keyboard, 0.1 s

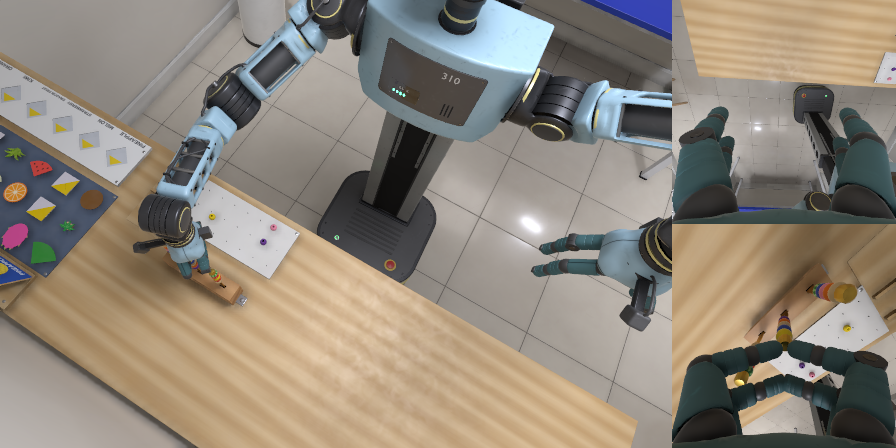R -249 908 285, 0 100 0, -29 0 96, 3, tips 19 -9 109, 19 11 109, -19 5 106, -19 -5 106. L 387 560 148, 0 100 0, -89 0 46, 112, tips 19 66 131, 19 -66 131, -19 -66 131, -19 66 131. Base. Camera 1078, 6 93 37, 100 -6 0

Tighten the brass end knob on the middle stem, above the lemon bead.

R> x2 thumb 0 -5 3 index 0 8 5 middle 0 6 4 ring 0 -6 4
